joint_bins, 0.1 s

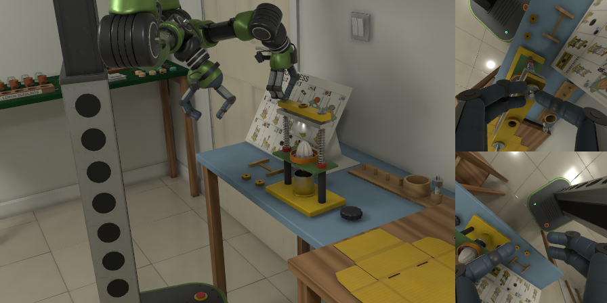R joints -69 -46 134 -40 -91 -86, 181 -161 280, 0 0 -100, -91 43 0, 42, tips 0 -30 130, 12 29 131, -12 29 131. L joints -52 10 92 -42 -98 -96, 418 -88 287, 3 -1 -100, 77 64 2, 10, tips 0 14 128, 12 -13 131, -12 -14 131. Torso joints 837. Base. Camera -57 -1525 732, 19 91 -37, 97 -23 -7

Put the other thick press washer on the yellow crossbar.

128 128 128 128 128 128 84 128 128 128 128 128 128 128 128 128 128 128 127 128 129 129 0 128 128 128 128 128 128 128 128 128 128 128 128 128
